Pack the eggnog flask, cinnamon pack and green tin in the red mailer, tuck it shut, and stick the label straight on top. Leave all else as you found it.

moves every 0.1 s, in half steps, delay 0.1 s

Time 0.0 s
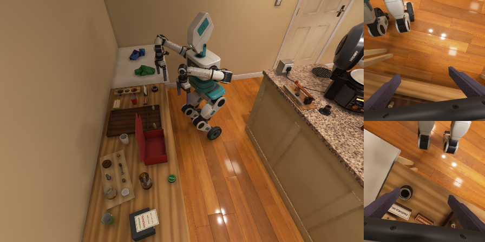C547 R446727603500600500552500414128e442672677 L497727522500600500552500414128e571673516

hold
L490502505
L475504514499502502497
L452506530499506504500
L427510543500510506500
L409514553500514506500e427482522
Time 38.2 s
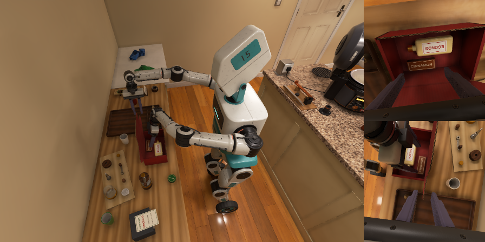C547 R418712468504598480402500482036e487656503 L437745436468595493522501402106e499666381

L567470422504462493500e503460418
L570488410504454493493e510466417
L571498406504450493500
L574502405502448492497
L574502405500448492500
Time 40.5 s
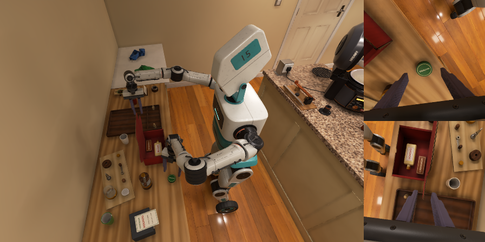C547 R418712468503598480402500483036e487656503 L478757378491597476594500466086e510658332

L497544491
L495544490
L497538491500500500462
L498526493
L499514498
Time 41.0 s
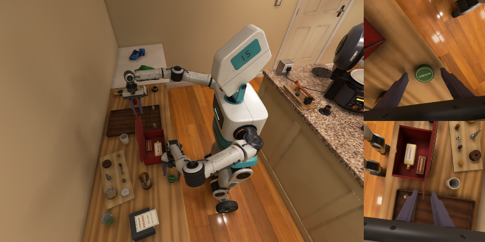C547 R418712468503598480402500483036e487656503 L477767376491597476594500466086e509665332

L498506499
hold
hold
L502490501
L501474502500500500495e502478499
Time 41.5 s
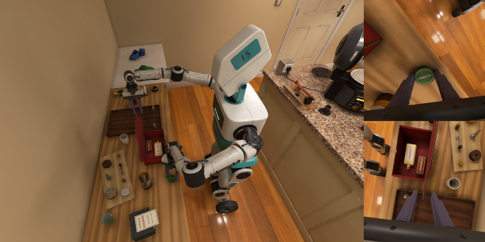C547 R418712468503598480402500483036e487656503 L477769375491597476594500466052e509666332

L502448507e505464497
L500424513e507458498
L494408521500506500500e508450502
L485406531501516498500
L463422547501532496500
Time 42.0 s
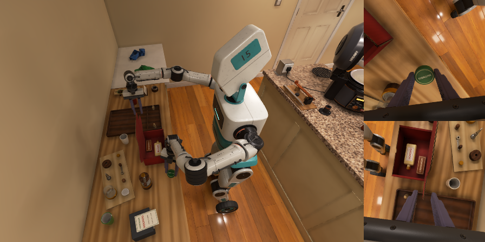C547 R418712468504598480402500483036e487656503 L476750379490597477593500462052e511654332

L446444561503546497500
L434468568502558499500
L428488573504568501500e478504546
L424498574501570502500
L425500572501568504500
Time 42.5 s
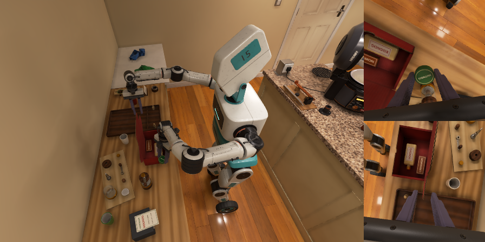C547 R418712468503598480402500483036e487656503 L462739395484597485567499426052e507652342

L427502570501562504500
L433502564498552506500
L447500553498536506500
L460500538499520504500
L475500522
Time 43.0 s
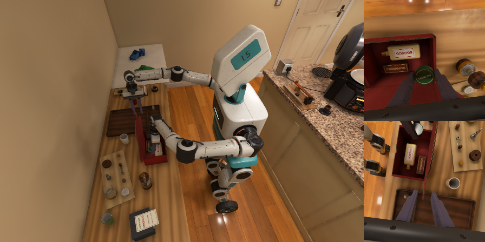C547 R418712468503598480402500483036e487656503 L443739413476597494521500402052e501658356

L486500513502502501500e497498516
hold
hold
L501502498499500502500
hold
